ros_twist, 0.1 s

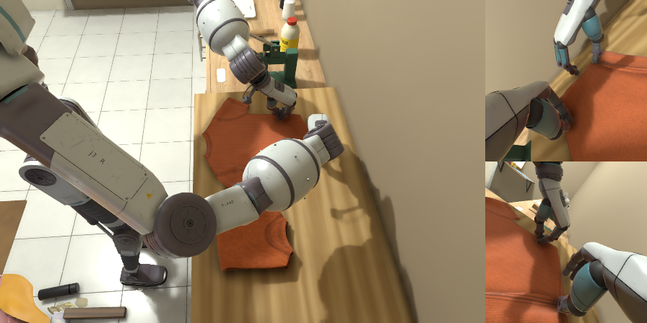R 726 4 31, 16 20 -97, 22 95 24, 48, tips 21 24 153, 30 93 155, 6 93 155. L 624 147 22, 0 19 -98, -100 9 2, 0, tips 19 -58 150, 31 -65 154, 6 -61 154. Base. Camera 437 -731 922, 4 60 -80, 100 -7 0

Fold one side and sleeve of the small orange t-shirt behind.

right_twist: {linear: {x: 0.008, y: -0.037, z: -0.002}, angular: {x: 0.00, y: 0.00, z: 0.00}}
right_gripper: {position: 0.051}
right_thumb: {thumb_x: 0.000, thumb_y: 0.000, thumb_z: 0.000}
right_index: {index_x: 0.000, index_y: 0.000, index_z: 0.000}
right_middle: {middle_x: 0.000, middle_y: 0.000, middle_z: 0.000}
left_twist: {linear: {x: 0.000, y: 0.000, z: 0.000}, angular: {x: -0.03, y: -0.03, z: -0.01}}
left_gripper: {position: 0.001}
left_thumb: {thumb_x: 0.000, thumb_y: 0.000, thumb_z: 0.000}
left_index: {index_x: 0.000, index_y: 0.000, index_z: 0.000}
left_middle: {middle_x: 0.000, middle_y: 0.000, middle_z: 0.000}
cmd_vel: {linear: {x: 0.000, y: 0.000}, angular: {z: 0.00}}
